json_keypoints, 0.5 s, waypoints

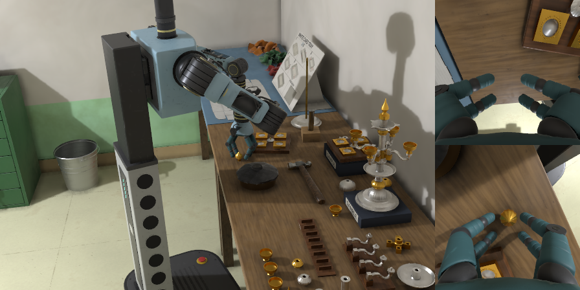R 306 20 21, -11 -10 -99, -66 75 0, 39, tips 19 -27 131, 19 28 131, -19 27 131, -19 -27 131. L 396 223 76, 0 -1 -100, -39 -92 1, 34, tips 19 25 110, 19 -25 109, -19 -25 110, -19 25 110. Base. Camera -417 -1636 967, 32 84 -45, 92 -38 -6
{"right": {"points": [319.0, 31.6, 139.7, 325.1, -2.5, 21.1, 286.1, 41.7, 21.0], "thumb": [18.8, -27.5, 131.3], "index": [18.6, 27.6, 131.3], "middle": [-18.6, 26.5, 131.1], "ring": [-18.6, -26.8, 131.1]}, "left": {"points": [396.2, 223.7, 195.9, 385.6, 198.0, 76.0, 406.7, 248.1, 75.7], "thumb": [18.6, 25.4, 109.6], "index": [18.6, -25.2, 109.4], "middle": [-18.6, -25.0, 109.7], "ring": [-18.6, 25.2, 109.7]}, "base": [0.0, 0.0, 0.000]}

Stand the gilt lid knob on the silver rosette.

{"right": {"points": [304.8, 20.3, 143.1, 324.1, -1.8, 23.1, 285.3, 42.2, 23.1], "thumb": [18.8, -28.0, 130.5], "index": [18.6, 27.3, 131.3], "middle": [-18.6, 26.9, 131.2], "ring": [-18.6, -27.2, 131.2]}, "left": {"points": [396.0, 223.3, 196.0, 385.5, 197.8, 76.2, 406.6, 247.7, 75.9], "thumb": [18.6, 25.9, 110.2], "index": [18.6, -25.4, 109.3], "middle": [-18.6, -25.1, 109.6], "ring": [-18.6, 24.8, 109.6]}}
